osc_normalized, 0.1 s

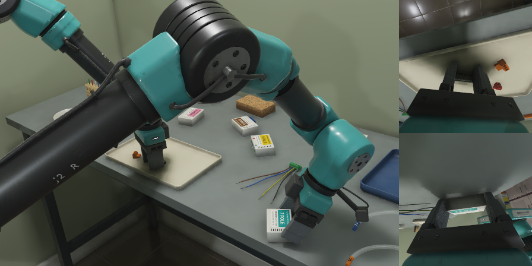R 583 -459 803, -25 43 -87, -87 -50 1, 75. L 632 -44 797, 1 0 -100, 47 88 0, 35. Camera -93 -788 1405, 69 56 -46, 59 -80 -8

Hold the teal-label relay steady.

[0.000, 0.000, 0.000, 0.000, 0.000, 0.000, -0.37, 0.000, 0.000, 0.000, 0.000, 0.000, 0.000, 0.99]
